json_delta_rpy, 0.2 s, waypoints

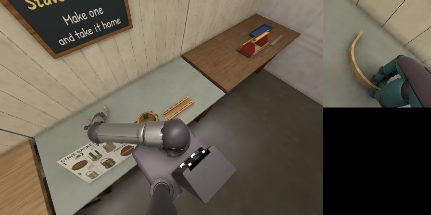R 640 295 15, 0 0 -100, 100 1 0, 0, tips 15 40 124, 23 53 125, 6 54 125, -10 40 60, -21 39 54. Base. Camera -6 117 1034, 37 -29 -88, -61 -79 0

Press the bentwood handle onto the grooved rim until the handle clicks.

{"arm": {"position": {"x": 0.0, "y": -0.1, "z": 0.0}, "rotation": {"roll": 0.0, "pitch": 0.1, "yaw": 0.0}, "thumb": {"thumb_x": 7.6, "thumb_y": 44.5, "thumb_z": -29.4}, "index": {"index_x": -5.5, "index_y": -23.6, "index_z": -12.9}, "middle": {"middle_x": -1.5, "middle_y": -21.1, "middle_z": -13.6}, "ring": {"ring_x": 0.0, "ring_y": 1.0, "ring_z": -3.0}, "little": {"little_x": 0.0, "little_y": 1.0, "little_z": -2.0}}, "base": {"forward": -0.1, "left": -0.1, "turn_left": 0.0}}
